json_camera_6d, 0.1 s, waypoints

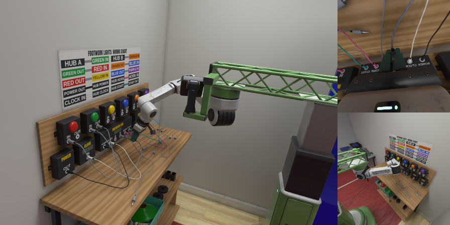R -213 160 1365, -47 76 44, -38 28 -88, 13. Base. Camera 753, 9 -94 -33
{"arm": {"position": [-0.213, 0.160, 1.365], "rotation": [0.798, 0.581, -0.162, -0.382, 0.278, -0.881], "gripper": 0.013}, "base": [0.000, 0.000, 0.000]}

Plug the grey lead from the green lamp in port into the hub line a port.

{"arm": {"position": [-0.257, 0.168, 1.384], "rotation": [0.805, 0.575, -0.146, -0.363, 0.283, -0.888], "gripper": 0.000}, "base": [0.000, 0.000, -0.001]}
